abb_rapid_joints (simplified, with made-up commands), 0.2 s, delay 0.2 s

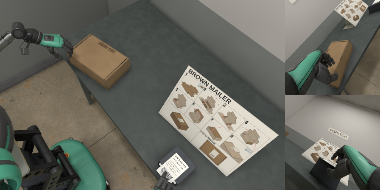R joints -2 14 41 65 119 -75 -110, 426 -426 900, 80 38 -46, 42 19 89, 18, tips 15 23 124, 15 70 125, 6 44 74, -10 40 66, -21 39 59. L joints -16 32 18 125 54 -68 -21, 400 294 984, 15 -8 -99, -88 45 -17, 32, tips 15 -23 124, 21 -70 126, 4 -71 125, -12 -71 122, -28 -73 109. Torso joints 376. Base. Camera 274 -456 1794, 32 37 -87, 78 -62 2
T_ROB_R: MoveAbsJ [-1.8,14.3,41.0,65.1,118.7,-74.6,-110.3], v10, fine, tool0;
T_ROB_R: g_MoveTo 18.5;
T_ROB_R: Set_thumb [15.0,23.5,124.5];
T_ROB_R: Set_index [15.2,70.3,125.0];
T_ROB_R: Set_middle [6.1,43.6,74.3];
T_ROB_R: Set_ring [-9.8,40.1,66.2];
T_ROB_R: Set_little [-21.0,38.9,59.2];
T_ROB_L: MoveAbsJ [-15.5,31.6,17.7,125.3,54.2,-68.1,-21.4], v10, fine, tool0;
T_ROB_L: g_MoveTo 31.9;
T_ROB_L: Set_thumb [14.6,-23.4,124.1];
T_ROB_L: Set_index [21.0,-70.1,125.7];
T_ROB_L: Set_middle [3.8,-70.6,124.9];
T_ROB_L: Set_ring [-12.0,-71.2,121.9];
T_ROB_L: Set_little [-27.9,-73.1,109.0];
Set_torso [376.0];
Set_base [0.0,0.0,0.0];

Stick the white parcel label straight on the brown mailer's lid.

T_ROB_R: MoveAbsJ [-1.9,14.3,41.0,65.2,118.7,-74.7,-110.3], v10, fine, tool0;
T_ROB_R: g_MoveTo 10.1;
T_ROB_R: Set_thumb [15.1,30.8,124.5];
T_ROB_R: Set_index [15.2,67.3,125.0];
T_ROB_R: Set_middle [6.0,43.6,74.4];
T_ROB_R: Set_ring [-9.9,40.2,66.4];
T_ROB_R: Set_little [-20.7,38.9,59.2];
T_ROB_L: g_MoveTo 32.1;
T_ROB_L: Set_thumb [14.8,-23.7,124.1];
T_ROB_L: Set_index [21.0,-70.1,124.9];
T_ROB_L: Set_middle [3.8,-70.7,124.9];
T_ROB_L: Set_ring [-12.1,-71.2,121.9];
T_ROB_L: Set_little [-27.9,-73.0,108.9];
